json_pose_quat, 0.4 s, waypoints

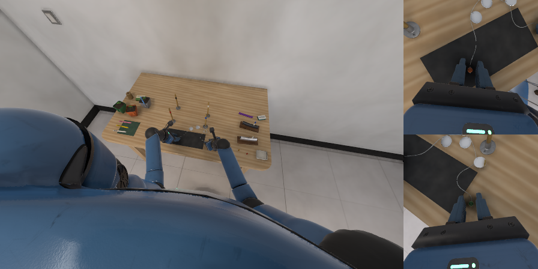R 506 93 819, 39 42 -82, 74 -67 1, 27. L 480 312 822, 46 -31 -83, -56 -83 0, 26. Camera 94 18 1652, 48 14 -87, 28 -96 0
{"right": {"position": [0.506, 0.093, 0.819], "rotation": [0.120, -0.871, -0.387, -0.277], "gripper": 0.027}, "left": {"position": [0.480, 0.312, 0.822], "rotation": [0.087, 0.915, -0.278, 0.278], "gripper": 0.026}}

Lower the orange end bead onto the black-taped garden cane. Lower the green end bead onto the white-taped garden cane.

{"right": {"rotation": [0.121, -0.871, -0.387, -0.277], "gripper": 0.001}, "left": {"gripper": 0.000}}
